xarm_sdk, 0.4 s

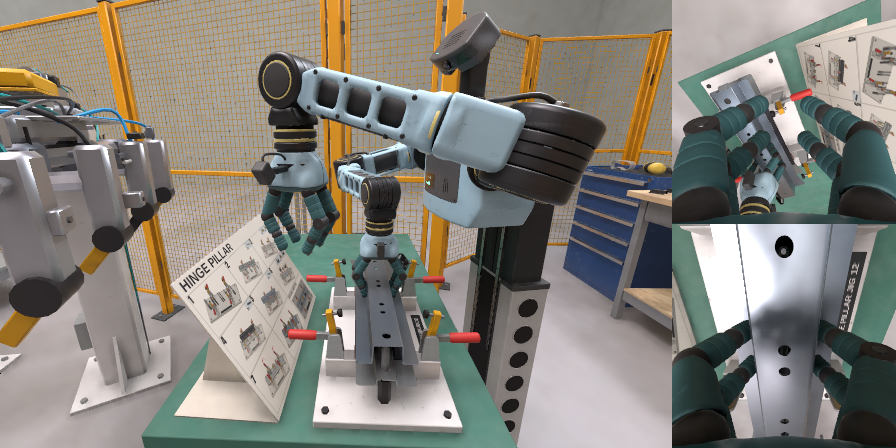R 318 154 140, 0 0 -100, -99 17 0, 45, tips 19 -30 130, 19 31 131, -19 31 131, -19 -30 131. L 484 323 327, 0 -1 -100, 86 -52 0, 26, tips 19 22 131, 19 -21 131, -19 -21 131, -19 21 131. Base. Camera 479 774 487, -10 -95 -29, -99 12 -2
right.set_servo_cartesian([318.0, 154.0, 140.3, -179.9, 0.2, -99.5])
right.set_gripper_position(340)
right.move_thumb(19.1, -29.9, 130.2)
right.move_index(18.6, 31.0, 130.8)
right.move_middle(-18.6, 30.8, 130.7)
right.move_ring(-18.6, -30.1, 130.6)
left.set_servo_cartesian([484.4, 322.8, 327.1, 179.8, 0.3, 58.8])
left.set_gripper_position(201)
left.move_thumb(18.6, 21.6, 131.2)
left.move_index(18.6, -21.0, 131.2)
left.move_middle(-18.6, -21.0, 131.1)
left.move_ring(-18.6, 21.3, 131.0)
base.move(0.0, 0.0, 0.0)

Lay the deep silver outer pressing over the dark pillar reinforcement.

right.set_servo_cartesian([318.0, 153.4, 132.6, -180.1, 0.5, -99.6])
right.set_gripper_position(227)
right.move_thumb(18.9, 2.2, 117.3)
right.move_index(18.6, -17.1, 105.5)
right.move_middle(-18.6, -16.7, 105.9)
right.move_ring(-18.6, 16.9, 105.8)
left.set_servo_cartesian([484.0, 322.4, 327.4, 179.8, 0.2, 58.8])
left.set_gripper_position(204)
left.move_thumb(18.6, 21.8, 131.3)
left.move_index(18.6, -21.2, 131.3)
left.move_middle(-18.6, -21.3, 131.2)
left.move_ring(-18.6, 21.3, 131.2)
base.move(-0.2, 0.0, 0.0)
